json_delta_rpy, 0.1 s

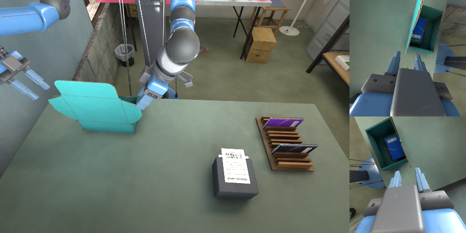R 649 -165 1045, 6 53 -84, 99 -11 1, 41. L 620 181 1049, 10 -54 -84, -98 -18 0, 40. Base. Camera 968 351 1455, -60 -11 -80, -19 98 1

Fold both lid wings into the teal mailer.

{"right": {"position": {"x": 4.1, "y": 6.6, "z": 1.4}, "rotation": {"roll": 0.4, "pitch": -0.1, "yaw": 3.9}}, "left": {"position": {"x": 0.5, "y": -0.6, "z": 0.0}, "rotation": {"roll": -0.1, "pitch": -0.2, "yaw": -0.3}}}
